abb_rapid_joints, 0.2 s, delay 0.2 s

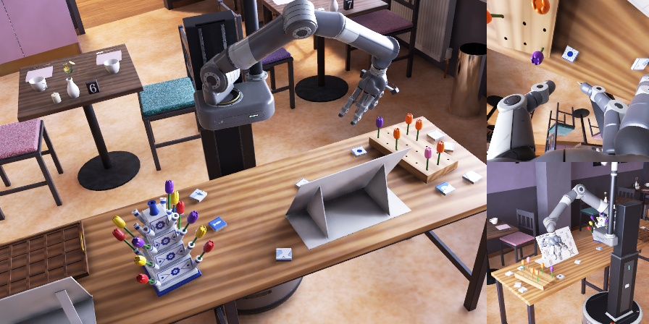R joints -51 51 43 90 -47 73 138, 119 559 220, -16 -15 -98, 53 -85 4, 47, tips 0 -36 176, 30 125 157, 0 34 178, -30 124 157. Torso joints 817. Base. Camera 1730 -144 1296, -79 9 -60, 19 98 -10
MoveAbsJ [-51.1,50.5,43.1,89.8,-47.2,72.8,138.4], vmax, fine, tool0;
g_MoveTo 46.6;
Set_thumb [0.0,-35.8,175.6];
Set_index [30.3,124.7,157.0];
Set_middle [0.0,34.1,178.3];
Set_ring [-30.3,124.5,157.2];
Set_torso [816.9];
Set_base [0.0,0.0,0.0];

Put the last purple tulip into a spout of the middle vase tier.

MoveAbsJ [-58.6,60.2,41.0,75.3,-48.7,75.4,135.5], vmax, fine, tool0;
g_MoveTo 46.3;
Set_thumb [0.0,-35.4,175.6];
Set_index [30.3,124.8,157.3];
Set_middle [0.0,34.1,178.2];
Set_ring [-30.3,124.0,158.1];
Set_torso [815.8];
